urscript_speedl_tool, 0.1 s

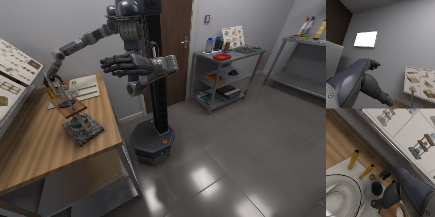R -877 436 900, 0 100 0, -81 0 -59, 71, tips 15 4 125, 24 91 126, 6 90 125, -10 40 66, -21 40 59. L -188 164 442, -95 26 -17, 6 68 73, 96, tips 15 12 123, 21 -106 124, 4 -106 125, -13 -107 122, -28 -104 102. Base. Camera 1385, -3 62 78, 100 5 0

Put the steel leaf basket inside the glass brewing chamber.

speedl(in_tool([0.002, -0.006, 0.047, 0.04, 0.00, -0.01]), a=5) # right
rq_move(76) # right
set_thumb([0.001, 0.014, 0.000]) # right
set_index([0.000, -0.010, 0.000]) # right
set_middle([0.000, 0.000, 0.000]) # right
set_ring([0.000, 0.000, 0.000]) # right
set_little([0.000, 0.000, 0.000]) # right
speedl(in_tool([0.000, 0.000, 0.000, 0.00, 0.00, 0.00]), a=5) # left
rq_move(0) # left
set_thumb([0.000, 0.000, 0.000]) # left
set_index([0.000, 0.000, 0.000]) # left
set_middle([0.000, 0.000, 0.000]) # left
set_ring([0.000, 0.000, 0.000]) # left
set_little([0.000, 0.000, 0.000]) # left
set_base([0.000, 0.000, 0.00])
